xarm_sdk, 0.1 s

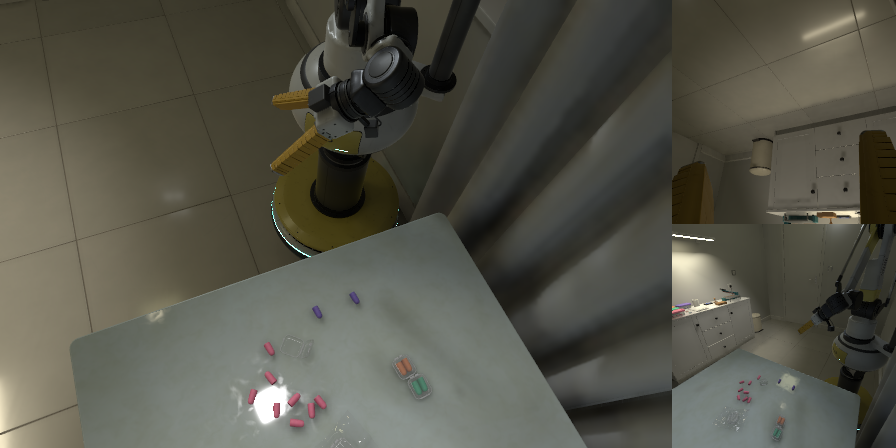R 365 -44 196, 18 -70 -69, 90 41 -18, 111. Camera 854 215 852, -48 -11 -87, -37 92 9
arm.set_servo_cartesian([364.6, -44.2, 195.9, -165.5, 44.5, 124.8])
arm.set_gripper_position(849)

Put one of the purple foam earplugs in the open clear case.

arm.set_servo_cartesian([392.4, 0.6, 177.9, -175.0, 35.3, 110.1])
arm.set_gripper_position(543)
